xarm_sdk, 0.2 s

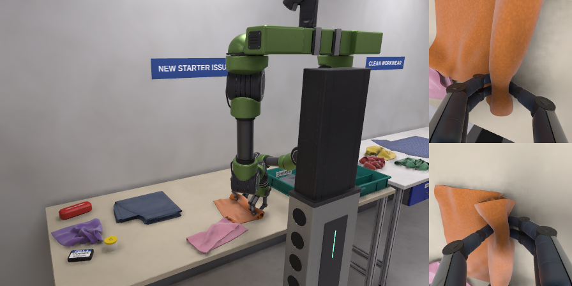R 506 -72 25, 0 22 -98, 0 -98 -22, 19, tips 0 -18 144, 12 18 145, -12 18 145. L 335 -56 26, 0 30 -95, 0 -95 -30, 13, tips 0 14 144, 12 -16 146, -12 -15 145. Base. Camera -797 876 815, 82 -50 -28, -51 -86 0
right.set_servo_cartesian([505.6, -71.8, 24.9, -167.2, -0.1, 0.0])
right.set_gripper_position(131)
right.move_thumb(0.0, -18.3, 143.7)
right.move_index(11.5, 18.3, 145.5)
right.move_middle(-11.5, 18.1, 145.4)
left.set_servo_cartesian([334.6, -56.4, 25.6, -162.4, -0.2, -0.2])
left.set_gripper_position(87)
left.move_thumb(0.0, 14.3, 143.6)
left.move_index(11.5, -15.9, 145.7)
left.move_middle(-11.5, -15.4, 145.2)
base.move(0.0, 0.0, 0.0)

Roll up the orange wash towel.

right.set_servo_cartesian([505.8, -70.1, 30.0, -170.1, -0.1, 0.0])
right.set_gripper_position(30)
right.move_thumb(0.0, -10.3, 141.7)
right.move_index(11.5, 12.4, 144.4)
right.move_middle(-11.5, 13.5, 144.0)
left.set_servo_cartesian([334.9, -53.0, 30.8, -168.2, -0.3, -0.2])
left.set_gripper_position(2)
left.move_thumb(0.0, 8.4, 142.1)
left.move_index(11.5, -10.7, 144.3)
left.move_middle(-11.5, -9.4, 144.3)
